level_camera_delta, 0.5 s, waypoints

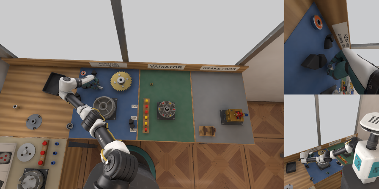R -301 1056 422, 55 80 -24, 40 0 91, 6, tips 15 31 124, 16 59 126, 7 44 70, -9 40 62, -21 39 56. Base. Camera 1074, 1 95 32, 100 -1 0

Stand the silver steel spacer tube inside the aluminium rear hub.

R464453454510488527494t501510497i501491497m500500494r499501496l500501497 B500500500
